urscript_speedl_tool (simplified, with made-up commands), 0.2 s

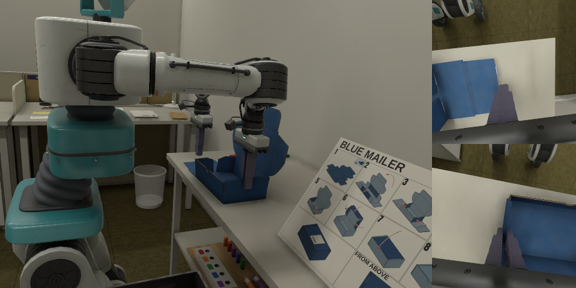R 127 387 964, 0 100 -1, -42 1 91, 8. L -40 407 1326, 0 100 0, -43 0 90, 0. Base. Camera 447, 2 27 96, 100 -8 0

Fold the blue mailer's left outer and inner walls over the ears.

right: speedl(in_tool([0.000, 0.000, 0.000, 0.00, 0.00, 0.00]), a=5)
right: rq_move(245)
left: speedl(in_tool([0.005, 0.001, 0.053, 0.00, 0.00, 0.00]), a=5)
left: rq_move(255)
set_base([0.000, 0.000, 0.00])
